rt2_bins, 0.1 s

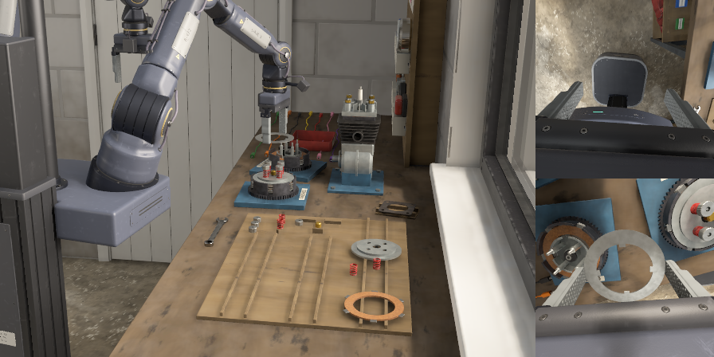R 512 -363 137, 0 0 -100, -100 6 0, 106. L 377 -20 291, 0 0 -100, 0 -100 0, 110. Base. Camera -1390 -1011 668, 90 31 -31, 33 -94 0

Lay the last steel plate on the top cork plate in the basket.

0 147 126 127 128 129 126 32 128 128 128 128 128 128 0 128 128 128
